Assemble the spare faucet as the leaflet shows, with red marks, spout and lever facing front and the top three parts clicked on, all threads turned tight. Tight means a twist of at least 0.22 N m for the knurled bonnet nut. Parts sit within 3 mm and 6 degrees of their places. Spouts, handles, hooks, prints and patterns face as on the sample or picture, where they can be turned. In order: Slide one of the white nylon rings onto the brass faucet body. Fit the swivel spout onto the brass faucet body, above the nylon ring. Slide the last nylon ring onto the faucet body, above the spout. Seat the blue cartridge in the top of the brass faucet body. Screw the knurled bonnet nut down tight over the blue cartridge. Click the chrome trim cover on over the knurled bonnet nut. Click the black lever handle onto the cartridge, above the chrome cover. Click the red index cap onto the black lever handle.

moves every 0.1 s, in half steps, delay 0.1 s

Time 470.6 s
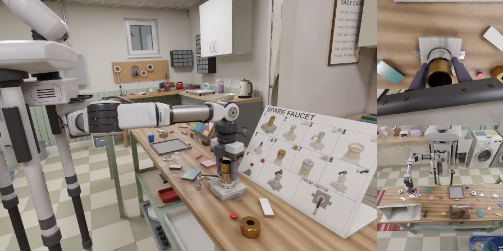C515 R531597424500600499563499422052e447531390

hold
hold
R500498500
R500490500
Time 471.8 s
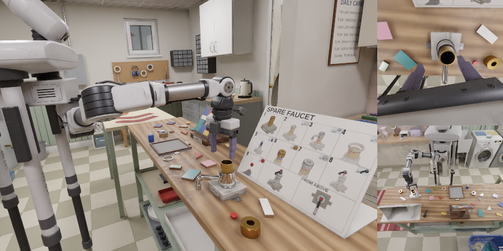C515 R527576429500600499563500422074e444520391

R433488588e494508492
R431504590e500512494
R431512590500502500500e500500500
R431518590
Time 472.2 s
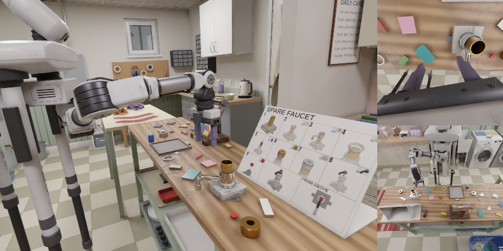C515 R514572446500600499563499422071e442519390

R431524588500502502500
R433528586e524524507
R433532584e533536508
R435538584502502500500
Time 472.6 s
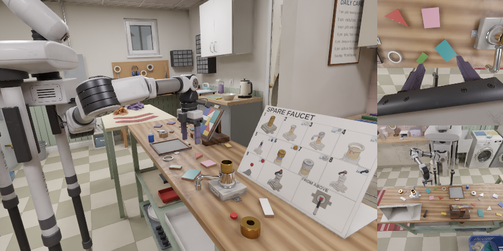C515 R500576464500600499561499421071e444519392

R437542584
R437546582
R439548580
R441554578
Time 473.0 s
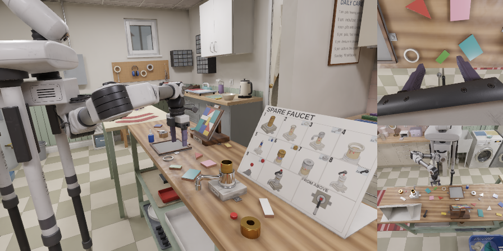C515 R485586482500600499561499421071e453522398

R444560573502502500500
R452564563
R463562546
R478548527
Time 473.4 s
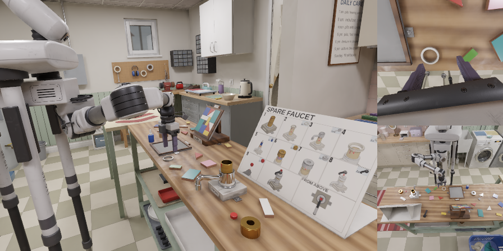C515 R474598496500600500560499420071e462525408

R489534513
R498516504
R500506502
hold
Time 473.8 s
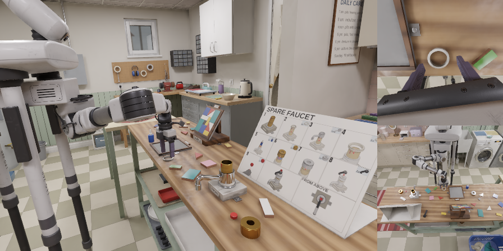C515 R472604498500600500560500420071e464527409

hold
hold
R500506500
R500514502
R498522504
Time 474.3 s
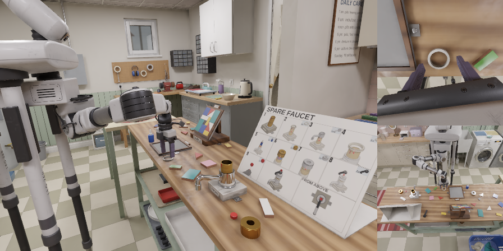C515 R472604499500600500560500420071e464527409

R498528506
R498526504
R500520502
hold
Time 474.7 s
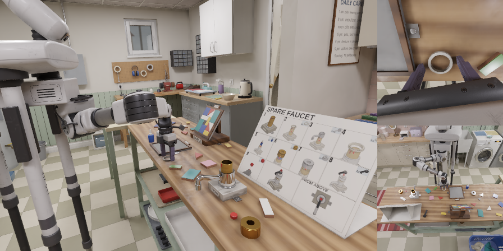C515 R471610499500600500560500420071e466529411

hold
hold
R500500500500502500460
R500500500500502500460
R500500500500500500460
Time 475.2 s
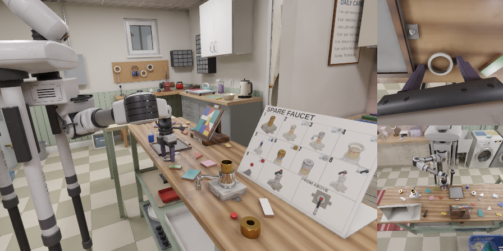C515 R471610500500600500559500420071e466530411

R500500500500498500460
R500500500500500500460
R500500500500500500490
R500494498500500500490
R500482498500500500490
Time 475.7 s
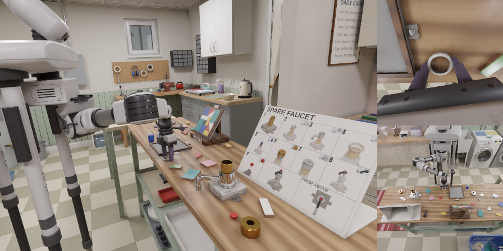C515 R471610500500600500560500420052e466530411

R506462492
R517440479500502500500
R534428458e461476458
R548426437500504500500e451480449
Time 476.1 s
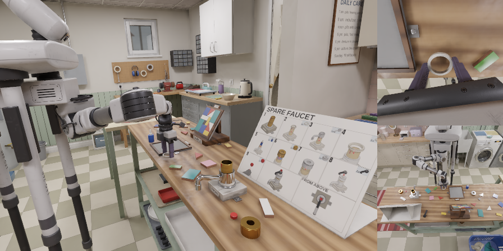C515 R473603498500600500559500420052e463526408

R557434422500506500500
R563442416498506500500
R567450414498506500500
R569454412498506500500
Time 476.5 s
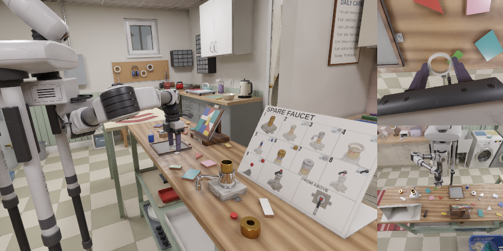C515 R484590484500600500557500418052e453523398

R571460410500506500500
R571464408500506500500
R571468408500506500500
R571470408498506500500
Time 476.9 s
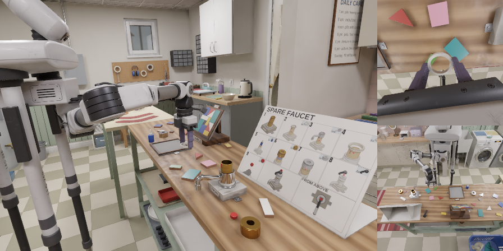C515 R498581466500600500553500415052e445522391

R573474407498506498500
R572478405498506498500
R574482405500506498500
R574488405500506500500
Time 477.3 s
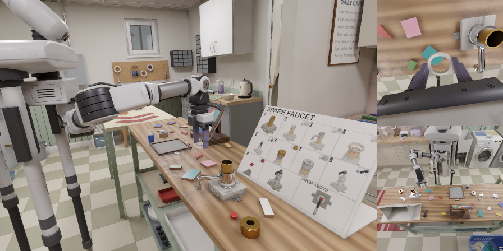C515 R513576447500600500550500413052e442522389

R571496410500506500500
R563506416498506500500
R550514437498504498500
R532520462
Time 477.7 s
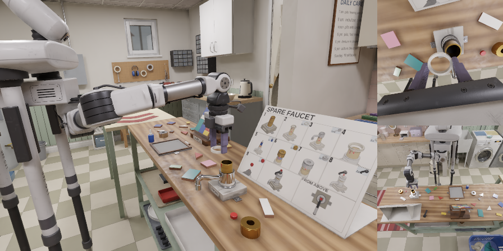C515 R528575427499600500545500411052e446525391

R515520483500502498500
hold
hold
hold
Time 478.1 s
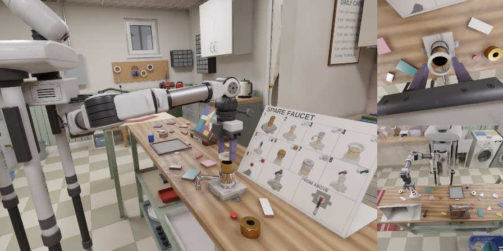C515 R531578424500600500545500410052e446527390

hold
R500510500
R500518500
R500524500
R500522500
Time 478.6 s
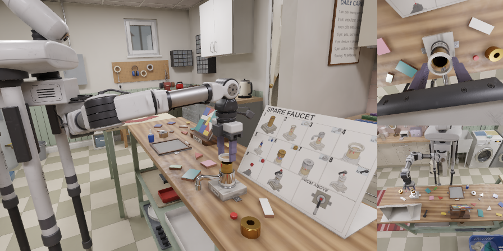C515 R531579424500600500545500411052e446527390

R500518500
R500512500
R500506500
hold
